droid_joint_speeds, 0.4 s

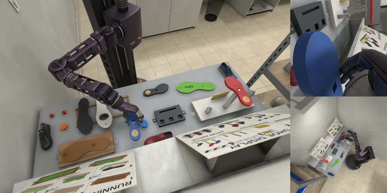R joints 86 94 -85 109 87 -38 -51, 478 -423 974, 52 -39 -76, 60 80 0, 39, tips 12 12 104, 17 65 105, 3 63 105, -10 58 103, -23 60 92. Torso joints 602. Base. Camera 718 -591 1640, -37 39 -84, 77 63 -4

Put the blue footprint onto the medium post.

[0.25, -0.36, 0.39, -0.27, 0.10, -0.63, 0.03, 0.69, 0.000, 0.000, 0.000, 0.000, 0.000, 0.000, 0.000, 0.000, 0.000, 0.000, 0.000, 0.000, 0.000, 0.000, 0.000, 0.000, 0.000, 0.000, 0.000]
